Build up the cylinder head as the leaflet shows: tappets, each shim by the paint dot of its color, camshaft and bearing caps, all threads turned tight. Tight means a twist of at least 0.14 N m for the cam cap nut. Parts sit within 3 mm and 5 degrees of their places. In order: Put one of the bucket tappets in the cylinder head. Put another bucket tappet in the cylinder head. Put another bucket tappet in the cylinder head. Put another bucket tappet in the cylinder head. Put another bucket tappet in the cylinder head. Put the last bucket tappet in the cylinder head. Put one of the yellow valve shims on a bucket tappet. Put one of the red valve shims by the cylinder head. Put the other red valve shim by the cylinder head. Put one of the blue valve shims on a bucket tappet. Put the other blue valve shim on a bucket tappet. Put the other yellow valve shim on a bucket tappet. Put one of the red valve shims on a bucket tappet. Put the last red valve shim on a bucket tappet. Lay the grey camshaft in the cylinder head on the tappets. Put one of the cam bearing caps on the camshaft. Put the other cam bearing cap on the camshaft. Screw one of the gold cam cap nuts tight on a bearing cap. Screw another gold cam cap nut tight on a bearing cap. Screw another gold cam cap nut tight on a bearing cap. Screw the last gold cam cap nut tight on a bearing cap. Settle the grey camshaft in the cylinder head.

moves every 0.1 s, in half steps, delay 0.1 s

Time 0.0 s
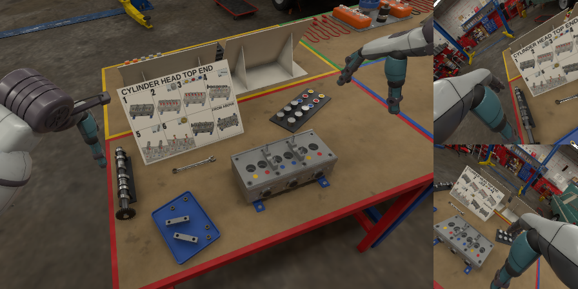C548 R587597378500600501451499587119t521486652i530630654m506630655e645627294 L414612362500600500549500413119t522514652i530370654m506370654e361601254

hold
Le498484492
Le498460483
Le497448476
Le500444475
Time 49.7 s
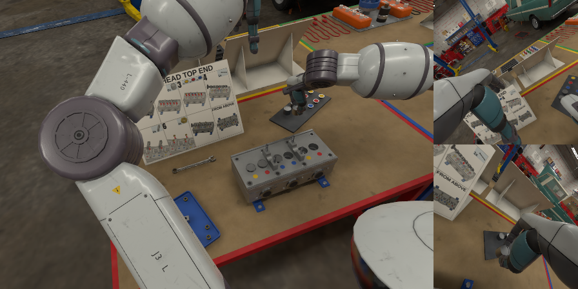C548 R562647427515599504482499598012t521536653i523581654m509555579e672599375 L515578423500600500533500406119t522514652i530370654m506370654e454564315

R461442416498486499500e483462498
R461450413498488499500e482466499
R463460417497490501500e479470500
R466474420498490499500e478474502
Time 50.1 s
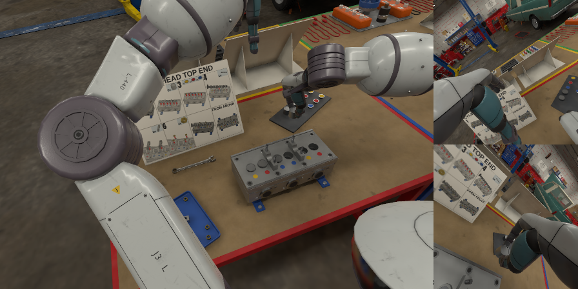C548 R555636410514599505473499596012t521536653i523581654m509556578e669592374 L515578423500600500533500406119t522514652i530370654m506370654e454564315

R471486432498490499500e478482504
R477498442497492501500e482490504
R478508443497494501500e484492505
R478516440498492499500e481490506
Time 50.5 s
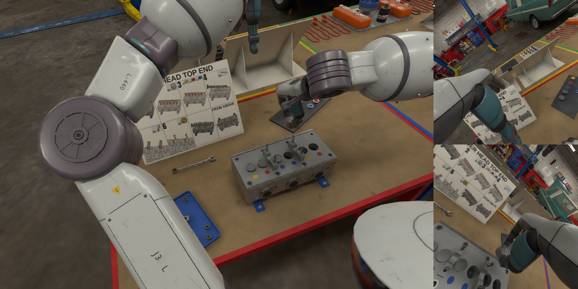C548 R549632395514599506467499594012t521536653i523581655m509556578e665588375 L515577423500600500533500406119t522514652i530370654m506370654e454564315

R486526447498492499500
R496536461498494499500
R504548480
R509558491
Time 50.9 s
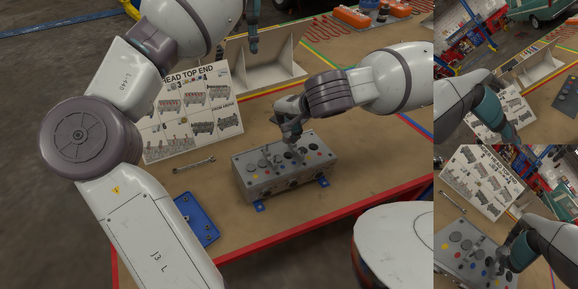C548 R546639383514599506462500592012t521536653i523581655m509556578e663590376 L515577422500600500533500406119t522514652i530370654m506370654e453564315

R508556498
R504546500499500502500e505520503
R500526500
hold
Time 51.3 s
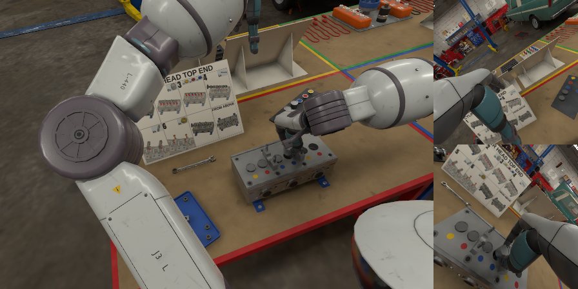C548 R547650383514599506462500592012t521536653i523581655m509556578e664594377 L515578423500600500533500406119t522514652i530370654m506370654e454564315

hold
hold
R502502501501500498500t504521494
R502506501505500487500
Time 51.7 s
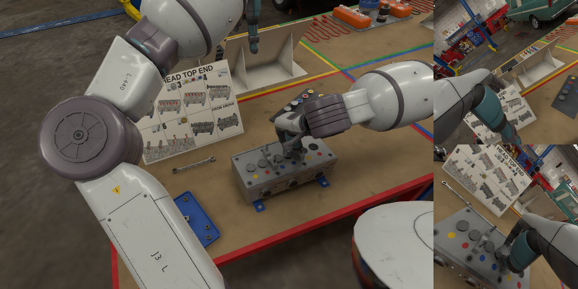C548 R547651383514599506462500592012t521536653i523581655m509556578e664595377 L515577423500600500533500406119t522514652i530370654m506370654e454564315

R501508498509500475500
R496508498507500479500
R496508500
R498508499
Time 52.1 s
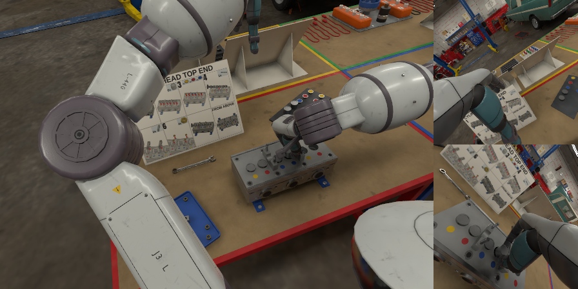C548 R548652383526596510462501592012t522536653i523581655m509556578e657592379 L515578423500600500533500406119t522514652i530370654m506370654e454564315

R498504499
R502502501497500510500
R508502502492500523500
R510506503492500523500e560526485
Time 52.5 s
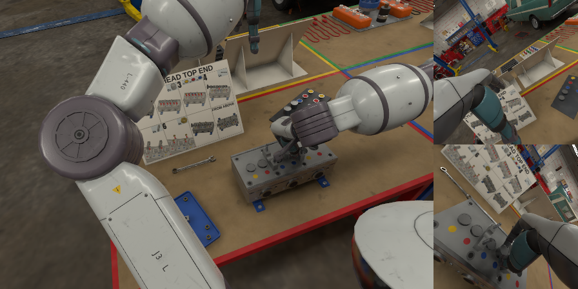C548 R547653383524597509462501592012t522536653i523581655m509556578e657593379 L515578423500600500533500406119t522514652i530370654m506370654e454564315

R506508501
R502506501
R498506499
R498506499
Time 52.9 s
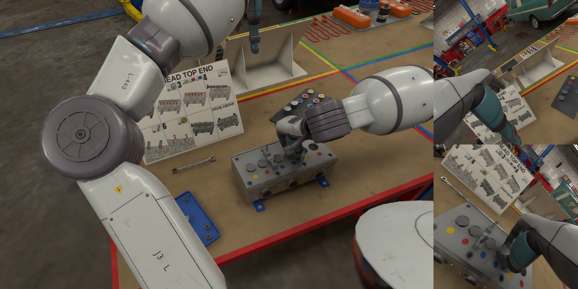C548 R549655383514599506462500592012t523536653i523581655m509556578e665597378 L515577423500600500533500406119t522514652i530370654m506370654e454564315

hold
hold
hold
Rt501518495i503480494
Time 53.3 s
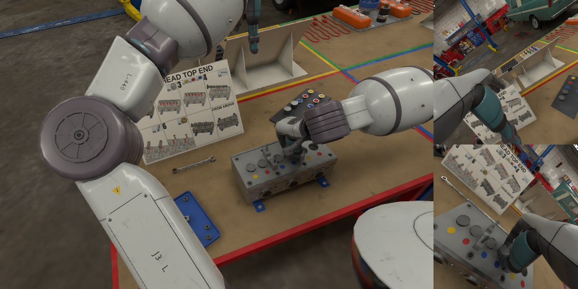C548 R548655383514599506462500592012t522536653i523581655m509556578e664597378 L515577423500600500533500406119t522514652i530370654m506370654e454565315

Rt500508498i501491498
Rt501500500i500501500
Rt500499500
Ri500501500
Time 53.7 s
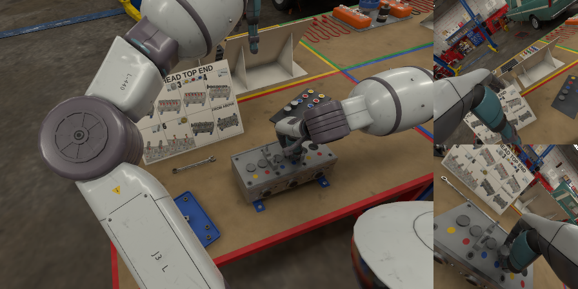C548 R548655383514599506462500592014t522535653i523582655m509556578e664597378 L515578423500600500533500406119t522514652i530370654m506370654e454565315

Rt500500499i500501500
Rt500499500i500502500
Rt500495500i499506500m500499502
Rt500489500i499511500m500498508
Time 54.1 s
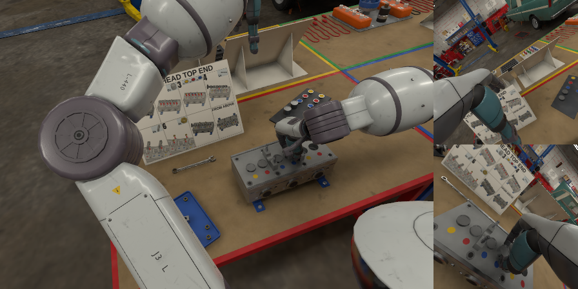C548 R548655383514599506462500592016t522533653i523583654m509556578e664597378 L515578423500600500533500406119t522514652i530370654m506370654e454565315

Rt499490500i498512500m500498509
Rt499494501i499510500m500499509
Ri499506500m499500507
Rt500501500
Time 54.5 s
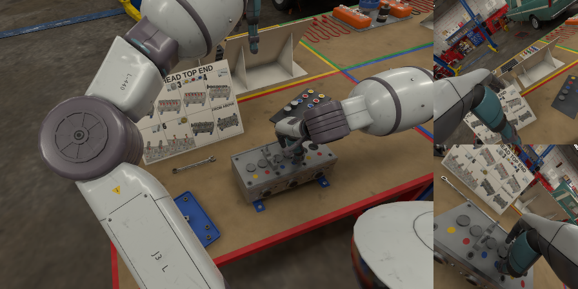C548 R548655383514599506462500592032t522523654i521596654m509554590e664597378 L515578423500600500533500406119t522514652i530370654m506370654e454565315

R497484505i500504500m500500503
R493462512t500505499i501496500
R481454531t500510498i501489499m500500498
R470464552t500499500i500499500m500500499e479484505
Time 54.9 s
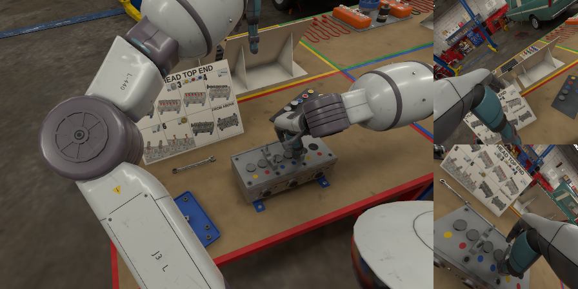C548 R546649386514599506462500592026t522528653i522594654m509554592e663595378 L515577423500600500533500406119t522514652i530370654m506370654e454564315

R466480559499500502500i500501500m500500501e474490506
R467492557i500501500
R470498556500502504500i500498500
R472498560499502506500
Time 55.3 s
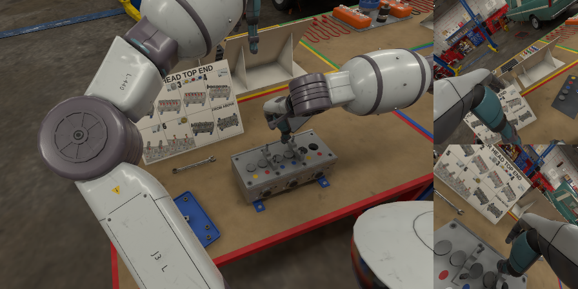C548 R539646399513599505462501593029t522524653i522593654m509554593e658594380 L515578423500600500533500406119t522514652i530370654m506370654e454564315

R475500568499502506500e485508508
R481504581501502507500e490510506
R495506577501502507500
R509508564
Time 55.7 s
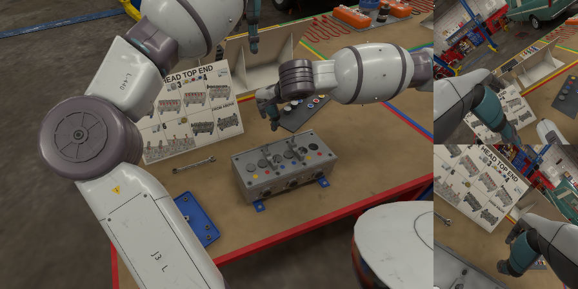C548 R535646413510599503463500593029t522524653i522593654m509554593e655596381 L515577423500600500533500406119t522514652i530370654m506370654e454564315

R523512558500502504500
R533516561499502506500
R543524568499502506500e541524491
R551530578499502506500e540524490
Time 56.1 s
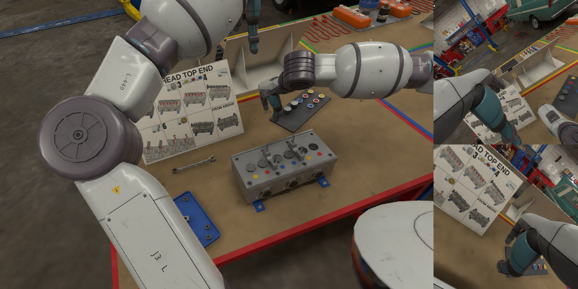C548 R540649427506600502465501594029t522524653i522593654m509554593e659601381 L515577423500600500533500406119t522514652i530370654m506370654e453564315

R551532578499502506500e537528490
R547530569499502506500e532530492
R539526558501502507500e527522492
R533522548502502505500
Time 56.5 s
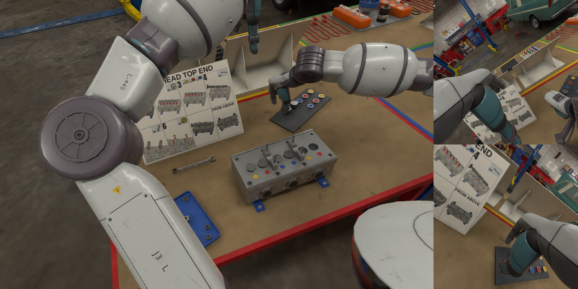C548 R550656443502600500466501594029t522524653i522593654m509554593e666607379 L515578423500600500533500406119t522514652i530370654m506370654e454565315

R535524549501502503500
R539530558
R544538562
R542544561
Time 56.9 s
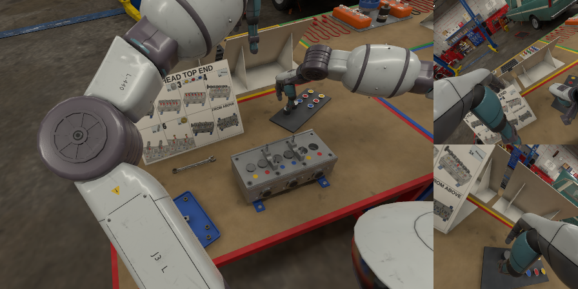C548 R559663456500600500467500594029t522524653i522593654m509554593e671612378 L515577423500600500533500406119t522514652i530370654m506370654e453564315

R532544547e504518500
R520542527e505510498
R508528511e503508499
Re503508499
